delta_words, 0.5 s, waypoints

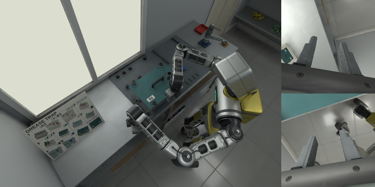R 221 999 558, 0 100 0, 80 0 60, 42. L -19 916 317, 0 100 0, 19 0 -98, 42. Base. Camera 1219, 1 86 51, 100 -1 0

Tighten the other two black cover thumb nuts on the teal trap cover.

R right 6 up 11 away 16 ccw 11 L right 14 up 8 away 5 ccw 12 B500500501
